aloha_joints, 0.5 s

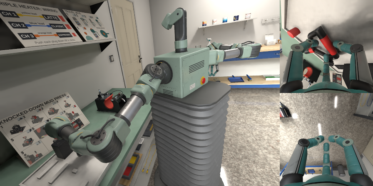R joints 92 129 -87 121 -127 116 137, 104 -586 979, 0 0 -100, 100 -6 0, 14, tips 0 -15 147, 13 8 146, -13 7 146. L joints 134 119 -130 97 -120 111 56, 234 550 866, 14 -42 -90, -26 86 -44, 46, tips 0 29 146, 28 -16 147, -28 -16 147. Torso joints 373. Base. Camera -417 635 1372, 75 -54 -38, -63 -76 -15
[2.343, 2.075, -2.267, 1.686, -2.086, 1.946, 0.978, 0.32, 0.000, 0.029, 0.146, 0.028, -0.016, 0.147, -0.028, -0.016, 0.147, 1.599, 2.253, -1.514, 2.117, -2.219, 2.021, 2.391, 0.10, 0.000, -0.015, 0.147, 0.013, 0.008, 0.146, -0.013, 0.007, 0.146, 0.373, 0.000, 0.000, 0.000]

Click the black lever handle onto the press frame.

[2.345, 2.078, -2.274, 1.684, -2.084, 1.943, 0.977, 0.21, 0.000, 0.018, 0.148, 0.022, -0.012, 0.147, -0.022, -0.012, 0.147, 1.598, 2.252, -1.514, 2.117, -2.219, 2.022, 2.391, 0.10, 0.000, -0.015, 0.147, 0.013, 0.008, 0.147, -0.013, 0.008, 0.147, 0.373, 0.000, 0.000, 0.000]
